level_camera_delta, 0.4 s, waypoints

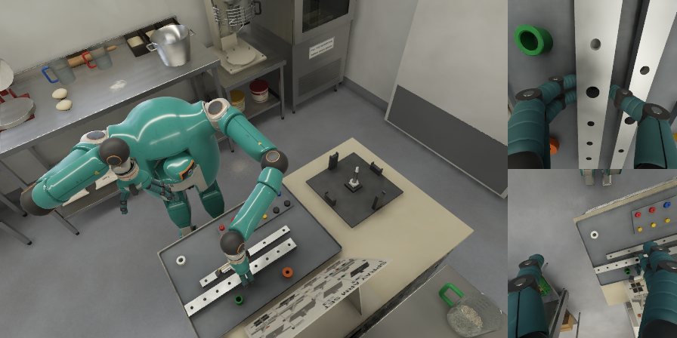R -408 771 537, 0 100 0, 96 0 29, 126, tips 0 -75 146, 12 74 147, -12 74 147. L -149 1075 417, 1 100 -3, -53 3 85, 35, tips 0 27 145, 12 -25 146, -12 -25 146. Base. Camera 1099, -8 76 64, 99 10 0

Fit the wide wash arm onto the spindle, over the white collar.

R500500501 L500491500500500500485t500475489i500521493m500520493 B500500500
